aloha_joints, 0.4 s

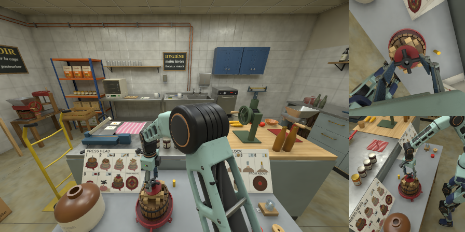R joints -24 31 8 96 -5 54 -43, 471 254 250, -1 0 -100, 97 -24 -1, 79. Torso joints 403. Base. Camera 13 135 818, 93 0 -37, 0 -100 0
[-0.414, 0.532, 0.140, 1.682, -0.081, 0.946, -0.747, 0.57, 0.403, 0.000, 0.000, 0.000]

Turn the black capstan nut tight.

[-0.493, 0.522, 0.035, 1.694, -0.016, 0.928, -0.314, 0.48, 0.403, 0.000, 0.000, 0.000]
